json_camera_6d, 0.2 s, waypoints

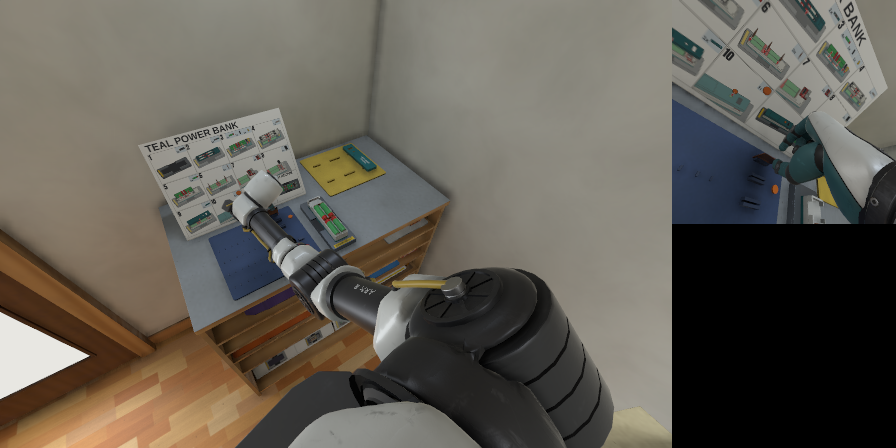R -211 -65 907, 11 49 87, -43 -76 48, 6, tips 15 32 124, 15 62 125, 6 44 74, -10 40 66, -21 39 60. Base. Head -46 48. Camera 1523, 0 -66 -75
{"arm": {"position": [-0.211, -0.065, 0.907], "rotation": [-0.897, 0.424, -0.122, -0.427, -0.764, 0.484], "gripper": 0.006, "thumb": [0.015, 0.032, 0.124], "index": [0.015, 0.062, 0.125], "middle": [0.006, 0.044, 0.074], "ring": [-0.010, 0.040, 0.066], "little": [-0.021, 0.039, 0.060]}, "base": [0.000, 0.000, 0.000], "head": [-0.796, 0.837]}

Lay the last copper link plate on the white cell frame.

{"arm": {"position": [-0.211, -0.062, 0.911], "rotation": [-0.894, 0.429, -0.128, -0.435, -0.761, 0.482], "gripper": 0.006, "thumb": [0.015, 0.032, 0.124], "index": [0.015, 0.062, 0.125], "middle": [0.006, 0.044, 0.074], "ring": [-0.010, 0.040, 0.066], "little": [-0.021, 0.039, 0.060]}, "base": [0.000, 0.000, -0.001], "head": [-0.795, 0.837]}
